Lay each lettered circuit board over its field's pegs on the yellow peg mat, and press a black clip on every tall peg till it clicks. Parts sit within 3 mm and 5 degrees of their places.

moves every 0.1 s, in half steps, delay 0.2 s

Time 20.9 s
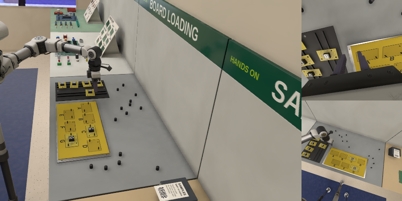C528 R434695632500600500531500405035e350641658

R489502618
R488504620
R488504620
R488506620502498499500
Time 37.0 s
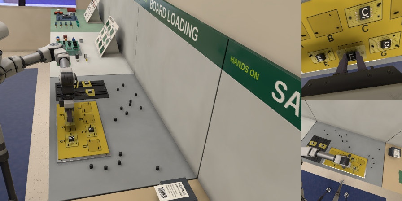C528 R414705559500600500529500404025e377643641

R500520500
R500518500
R500516500
R500514500
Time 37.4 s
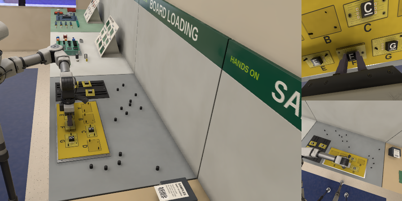C528 R414711559500600500529500404025e377646641

hold
hold
R500502500500500500510
hold
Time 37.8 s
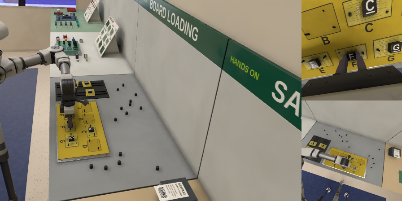C528 R414713559500600500529500404025e378647641

hold
hold
R500498500
R500482500
R500464504
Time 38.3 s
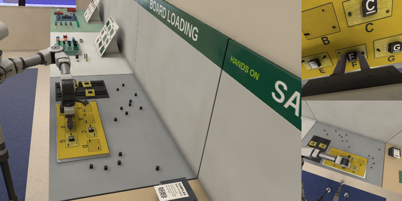C528 R414714559499600500529500404035e378647641

R495452526
R490450553500502500500e453482539
R484456581e428488557
R480464600500502500500e412490561
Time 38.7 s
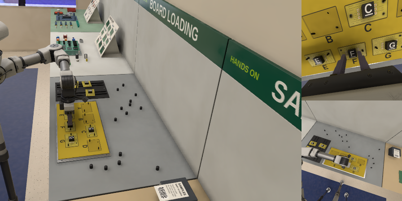C528 R414708561500600500528500404035e376644643

R478472611e399492562
R477478614500502500500e397498554
R477484614501504502500e398506547
R476486612
